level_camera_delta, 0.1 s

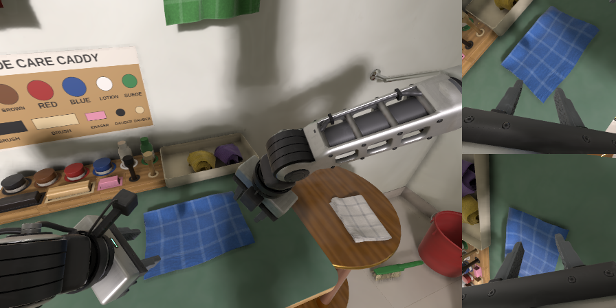R 39 386 324, -22 92 33, 68 39 -62, 54. L -162 384 223, 17 80 58, 70 32 -64, 54. Base. Head -10 37. Camera 1264, 0 60 80, 100 0 0

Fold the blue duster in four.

R497500510498489497500 L512499504493487498500 E500500
